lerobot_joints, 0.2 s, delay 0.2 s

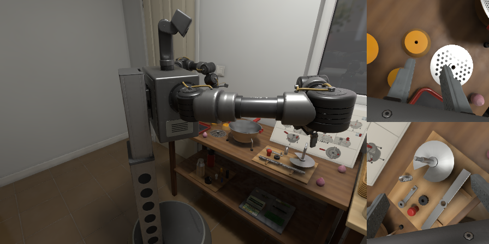R joints 98 49 -93 105 -68 -10 -20, 610 -293 206, 44 18 -88, -19 -94 -29, 110. L joints 99 56 -98 124 -67 -6 -63, 498 281 174, 29 -25 -93, -64 -77 0, 34. Torso joints 710. Base. Camera -154 -835 623, 28 87 -41, 95 -32 -2
{"right_j1.pos": 97.7, "right_j2.pos": 49.2, "right_j3.pos": -92.9, "right_j4.pos": 105.1, "right_j5.pos": -67.7, "right_j6.pos": -10.3, "right_j7.pos": -20.1, "right_grip.pos": 100, "left_j1.pos": 99.5, "left_j2.pos": 55.9, "left_j3.pos": -98.1, "left_j4.pos": 123.8, "left_j5.pos": -67.0, "left_j6.pos": -5.9, "left_j7.pos": -62.8, "left_grip.pos": 31, "t1.pos": 710.4, "forward.pos": 0.0, "left.pos": 0.0, "turn_left.pos": 0.0}

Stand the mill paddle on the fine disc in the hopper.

{"right_j1.pos": 103.3, "right_j2.pos": 36.1, "right_j3.pos": -104.2, "right_j4.pos": 100.0, "right_j5.pos": -71.3, "right_j6.pos": -16.0, "right_j7.pos": -12.3, "right_grip.pos": 100, "left_j1.pos": 99.4, "left_j2.pos": 55.9, "left_j3.pos": -98.1, "left_j4.pos": 123.7, "left_j5.pos": -66.9, "left_j6.pos": -6.0, "left_j7.pos": -62.8, "left_grip.pos": 31, "t1.pos": 710.7, "forward.pos": 0.0, "left.pos": 0.0, "turn_left.pos": 0.0}
